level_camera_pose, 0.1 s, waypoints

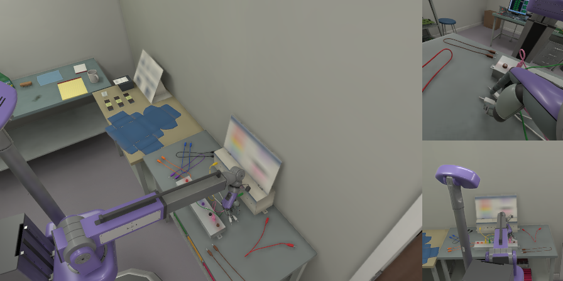R 88 1359 811, 33 90 -28, -79 11 -60, 8, tips 14 29 122, 15 67 123, 6 36 87, -9 31 79, -18 32 70. Base. Camera 1392, -2 70 71, 100 3 0
R522840453533590472421511440008t500500500i500500500m500500500r500500500l500500500 B500500500

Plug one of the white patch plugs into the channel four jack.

R523843451533590473422511439008t500498500i500501500m500499500
